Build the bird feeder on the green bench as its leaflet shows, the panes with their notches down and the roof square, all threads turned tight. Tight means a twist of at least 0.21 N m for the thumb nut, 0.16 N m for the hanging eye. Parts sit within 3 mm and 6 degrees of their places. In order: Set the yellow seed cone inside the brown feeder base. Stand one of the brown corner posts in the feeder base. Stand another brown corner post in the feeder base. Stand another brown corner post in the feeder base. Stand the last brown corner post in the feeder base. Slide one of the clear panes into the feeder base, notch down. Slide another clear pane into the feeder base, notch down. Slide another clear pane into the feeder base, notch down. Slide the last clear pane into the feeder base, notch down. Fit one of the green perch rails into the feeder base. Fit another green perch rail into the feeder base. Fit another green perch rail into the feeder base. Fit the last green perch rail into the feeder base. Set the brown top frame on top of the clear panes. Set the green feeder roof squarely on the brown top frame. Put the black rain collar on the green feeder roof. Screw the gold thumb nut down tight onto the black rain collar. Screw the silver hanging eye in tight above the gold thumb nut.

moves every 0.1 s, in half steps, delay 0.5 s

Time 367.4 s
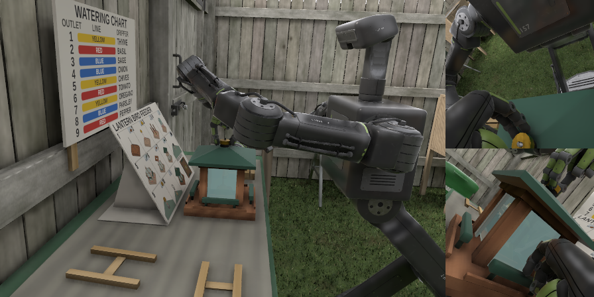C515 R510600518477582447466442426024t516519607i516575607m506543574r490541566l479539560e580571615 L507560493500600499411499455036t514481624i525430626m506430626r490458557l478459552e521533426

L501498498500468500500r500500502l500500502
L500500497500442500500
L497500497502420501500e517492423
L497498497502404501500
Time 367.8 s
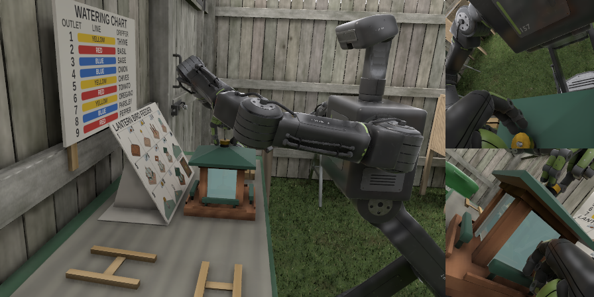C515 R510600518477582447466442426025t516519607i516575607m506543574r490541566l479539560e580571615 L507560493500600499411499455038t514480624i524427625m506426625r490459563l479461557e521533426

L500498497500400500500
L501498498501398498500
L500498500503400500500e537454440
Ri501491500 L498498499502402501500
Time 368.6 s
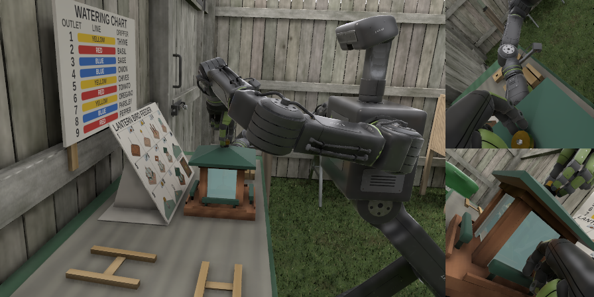C515 R510600518476582447466442426024t516519607i516575608m506543574r490541566l479539560e580571615 L507560493501600498496498400038t515479624i524427626m506427625r490460566l478461560e530526400

L497498500500404500500e514430558
L497498500500400500500
L500498500500398500500
L501500498501398498500e507452597
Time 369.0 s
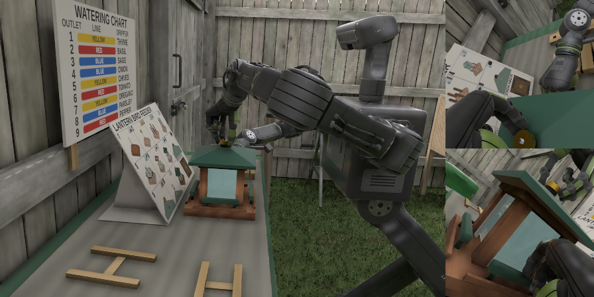C515 R510600518476582447466442426024t516520607i516575608m506543574r490541566l479539560e580571615 L507560493501600500562499421038t515479624i524427626m506427625r490460566l478461560e537511399

L501500498500398497500
L500498500498398499500
Ri501492499 L500500500498400499500e507484597
L501500498500398497500t500496500i500506500m500504500e511490593
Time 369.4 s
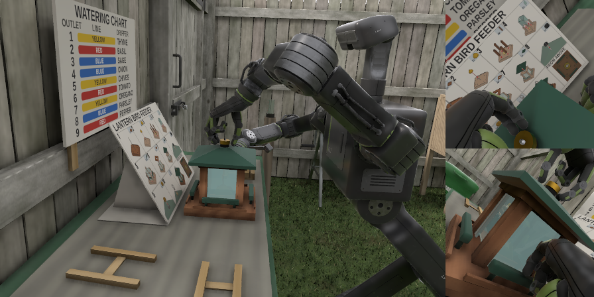C515 R510600518476582447466442426024t516520607i516575608m506543574r490541566l479539560e580571615 L506560492501600501596499472038t515479624i524427626m506427625r490460566l478461560e539500408

L501498498501398498500e487522572
L501500498501404498500t500496500i500506499m500504500e456560547
L500502497500420497500t500497500i500506499m500504500e456562531
Ri501491500 L500502497500440497500t501501500i500505500m500504500
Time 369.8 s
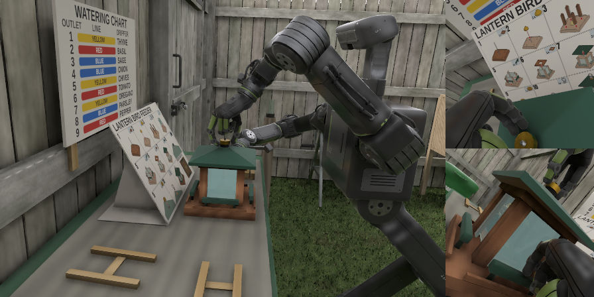C515 R510600518476582447466442426024t516520607i516575608m506543574r490541566l479539560e580571615 L506559492500600501589499546038t515479624i524427626m506427625r490460566l478461560e540493429

L501502498500466500500m500504500
Ri501491500 Lt501501500i500498500m500504500
L501500498m500504500
Lm500504500
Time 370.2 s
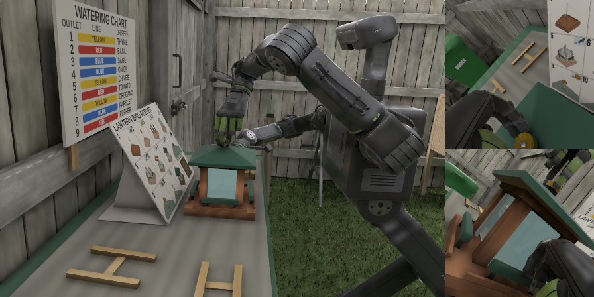C515 R510600518476582447466442426025t516520607i516575607m506543574r490541566l479539560e580571615 L507559492499600502533499594029t514476624i524433625m506431625r490460566l478461560e537497444

Lm500505500
L498500499500504500500t500495500i500502500m500501500
L498500499500524500500t501491498i499504499m500503498r500500497l500500498
L498500499500548500500l501500497e496500476
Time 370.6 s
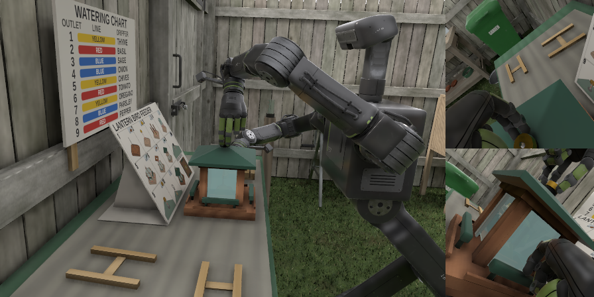C515 R510600518476582447466442426025t516519607i516575607m506543574r490541566l479539560e580571615 L507560492499600501505499600027t515477624i524436626m506436625r490460566l478461560e534502447

Ri501490500 L498500499500572500500t500492498i500504499m500505498r500500497e513476466
L497500497500590500500t499491498i500505499r500500497l501499497e526458454
Ri501490501 L498498499500598500500t499489498m500506498
L498498499500600500500t499487498i499506499m500507498r500500497l500500498
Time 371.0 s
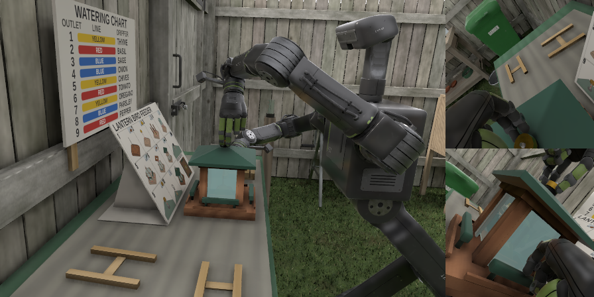C515 R510600518476582447466442426025t516519607i516575607m506543574r490541566l479539560e580571615 L507560492499600501506499600026t515477624i524434625m506438626r490460566l478461560e534502447

L498500499500600500500t499486497i499507498m500508497r499500497l500500498
L500500500500598500500t499484496i499508498l500500498
L500500500500600500500m500509496r500499497l500499498
L500500500502602501500l500499498
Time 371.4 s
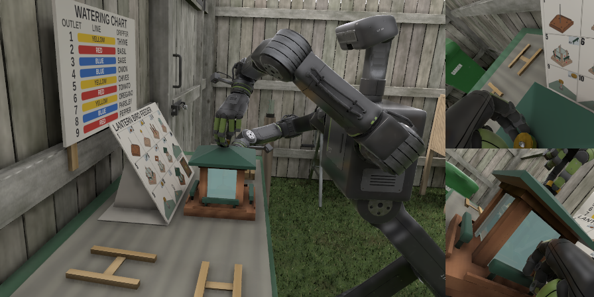C515 R510600518476582447466442426025t516519607i516575607m506543574r490541566l479539560e580571615 L507560492500600501561499579023t516475624i524436625m506439625r491460562l479460556e537496436

Ri501491499 L501502498502602501500
L501502498500600500500r499499499l500499499e500556422
L503502500500598497500
L503500500500596497500
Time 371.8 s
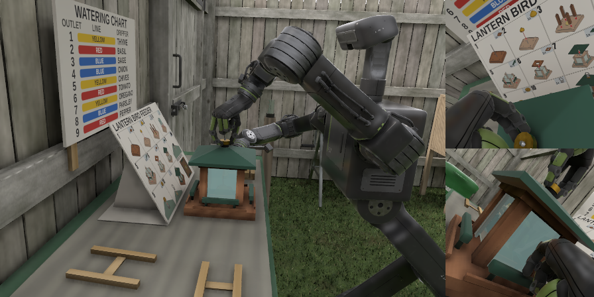C515 R510600518476582447466442426024t516519607i516574608m506543574r490541566l479539560e580571615 L506560492501600500597499525022t516474624i524436625m506438625r490460559l479460553e536499422

Ri501492500 L504502498501592498500i498509497r500499499e490554471
L504502498501590498500
L503502497500592497500e478550508
L503502497500596497500
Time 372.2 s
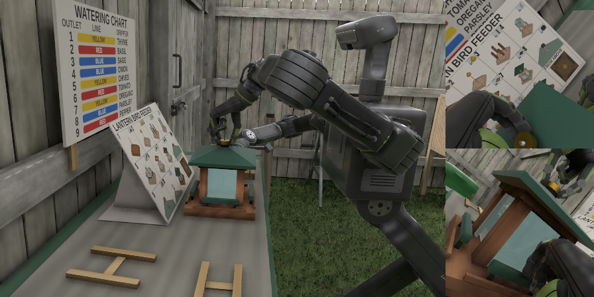C515 R510600518476582447466442426024t516520607i516574607m506543574r490541566l479539560e580571615 L506560493500600500583500444022t516473624i524436625m506438625r490458556l478458551e535513401

L504502495498598499500
L504502495498602499500
L504502495500602497500e468524575
L504502495498602496500
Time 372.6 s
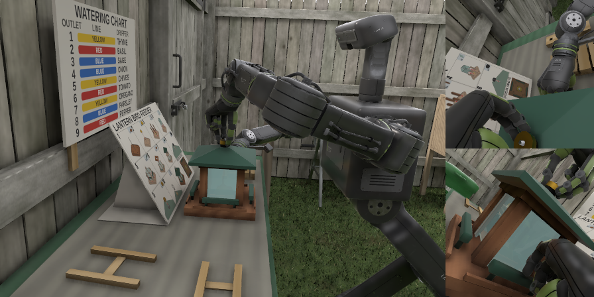C515 R510600518476582447466442426024t516520607i516574607m506543574r490541566l479539560e580571615 L506560493500600499528499404022t515473624i524436625m506437626r490457556l478458551e531524398

L504500495497590497500
L502500494498572499500
L502500494498546499500
L502500494498520499500
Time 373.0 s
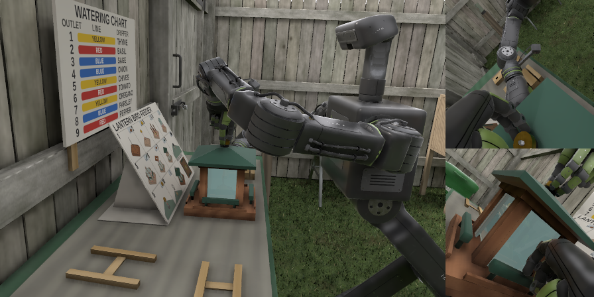C515 R510600518477582447466442426024t516520607i516575607m506543574r490541566l479539560e580571615 L507560493498600500456499410022t515473624i524436625m506437626r490457556l478458551e524532411

hold
Lt502485496
Lt503486496i499508498
Lt501493498i499504499m500505498
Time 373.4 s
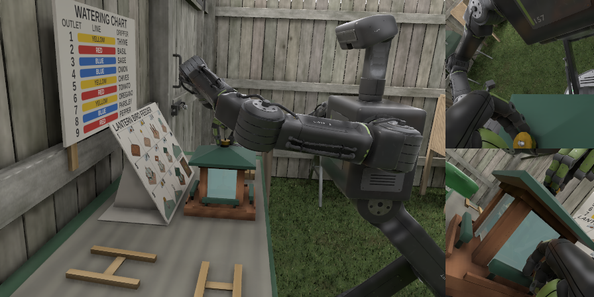C515 R510600518477582447466442426024t516520607i516575607m506543574r490541566l479539560e580571615 L507560493499600501413499451022t514473624i524436625m506437626r490457556l478458551e521533425

Lt499500500i500499500m500499500
Lt500502500i500497500m500497500
Lt500504500i500496500m500496500
Lt501507500i500493500m500490500r500501502l500501502
L501500498498500499500t501504500i500494500m500491499r500501503l501502503
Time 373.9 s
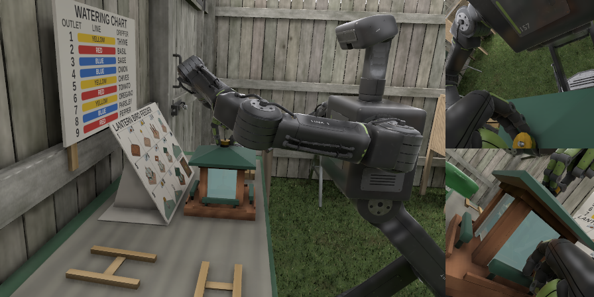C515 R510600518476582447466442426024t516520607i516575607m506543574r490541566l479539560e580571615 L507560493499600501411499455023t514474624i524436625m506437626r490457556l478458551e521533425

Ri501492501 Lt501501500m500494499r500502507l501502506
Lm500499500
Li500499500m500501500r500500504l500500503
Lm500502500r500500502l500500502
L501498498500486500500r500500502l500500502e504494483
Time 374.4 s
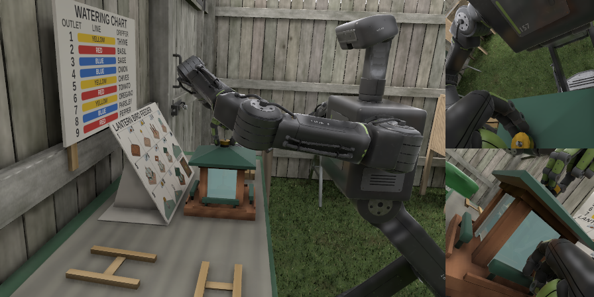C515 R510600518477582447466442426024t516520607i516575607m506543574r490541566l479539560e580571615 L507560493499600500411499455032t513479624i524431625m506431626r490458556l478458551e521533425

L501498498500462500500r500500502
L500498497500436500500
Ri501491500 L497498497500416500500r500500501e519494422
L498498499500404500500
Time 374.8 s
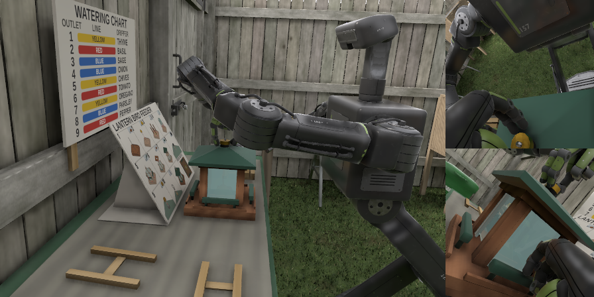C515 R510600518476582447466442426024t516520607i516575608m506543574r490541566l479539560e580571615 L507560493500600499411499455038t514480624i524427625m506426625r490460563l479460557e521533426

L501498498503402500500
L500498497503400500500e535466430
L498498499502400501500
L500498500502402501500
